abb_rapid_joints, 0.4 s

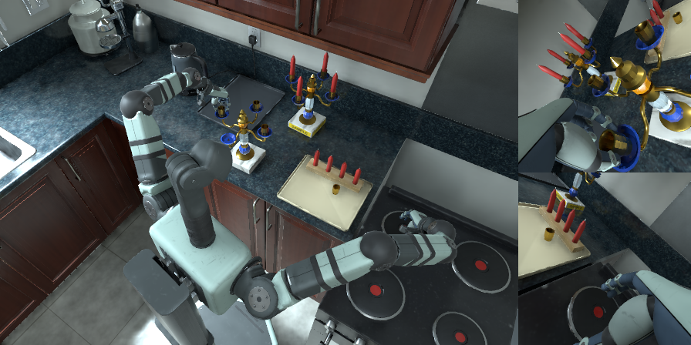R joints 130 29 -21 65 -51 -38 -16, 580 -365 151, -11 23 -97, 90 44 0, 74, tips 12 -4 104, 20 83 105, 5 83 105, -8 34 55. L joints 164 31 -20 89 -9 -40 -49, 514 425 248, 0 1 -100, -93 36 1, 10, tips 3 -23 105, 22 -53 106, 5 -38 58, -8 -35 52. Torso joints 768. Base. Camera -175 -429 1212, 45 43 -78, 68 -74 -1
T_ROB_R: MoveAbsJ [129.8,28.9,-21.0,65.0,-50.9,-37.7,-16.2], vmax, fine, tool0;
T_ROB_R: g_MoveTo 74.2;
T_ROB_R: Set_thumb [12.5,-3.9,104.4];
T_ROB_R: Set_index [20.1,83.0,105.3];
T_ROB_R: Set_middle [5.2,82.8,105.4];
T_ROB_R: Set_ring [-8.2,33.9,55.3];
T_ROB_L: MoveAbsJ [164.4,31.5,-20.3,89.5,-9.3,-40.2,-48.7], vmax, fine, tool0;
T_ROB_L: g_MoveTo 10.1;
T_ROB_L: Set_thumb [3.3,-22.6,104.9];
T_ROB_L: Set_index [21.6,-53.1,105.8];
T_ROB_L: Set_middle [5.4,-37.5,58.1];
T_ROB_L: Set_ring [-8.4,-34.9,52.3];
Set_torso [767.6];
Set_base [0.0,0.0,0.0];

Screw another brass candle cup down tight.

T_ROB_R: MoveAbsJ [129.7,28.9,-20.9,64.9,-50.9,-37.7,-16.2], vmax, fine, tool0;
T_ROB_R: g_MoveTo 74.4;
T_ROB_R: Set_thumb [12.4,-4.6,104.6];
T_ROB_R: Set_index [20.1,82.4,105.3];
T_ROB_R: Set_middle [5.2,83.0,105.4];
T_ROB_R: Set_ring [-8.2,34.0,54.9];
T_ROB_L: MoveAbsJ [164.2,31.5,-20.3,89.3,-9.4,-40.2,-48.8], vmax, fine, tool0;
T_ROB_L: g_MoveTo 7.3;
T_ROB_L: Set_thumb [-5.1,-24.7,104.4];
T_ROB_L: Set_index [28.6,-52.8,105.8];
T_ROB_L: Set_middle [5.4,-37.6,57.9];
T_ROB_L: Set_ring [-8.4,-34.9,51.9];
Set_base [0.0,0.1,0.0];
